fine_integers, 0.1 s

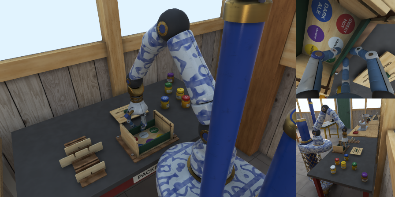R 447 62 40, -4 0 -100, 100 0 -4, 25, tips 0 -22 147, 17 10 146, -17 10 146. Base. Camera -234 419 660, 73 -44 -52, -54 -84 -5
44651,6197,3994,-22027,-21966,454,2489,0,-2179,14669,1708,978,14574,-1712,1008,14576,0,0,0

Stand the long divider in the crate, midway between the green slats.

44658,6205,4171,-22027,-21967,449,2757,0,-2262,14671,1908,1078,14674,-1877,1058,14592,-20,-8,-1
